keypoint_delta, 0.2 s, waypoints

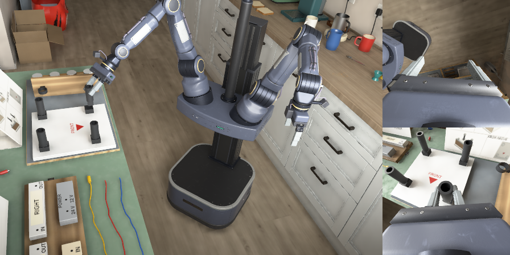R -369 900 1315, -54 63 -55, -71 0 70, 31. L 464 843 1052, 0 100 0, -1 0 -100, 110. Base. Camera 1879, 6 63 78, 100 -9 0

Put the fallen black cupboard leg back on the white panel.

R497509497471494523515494481 L500500500
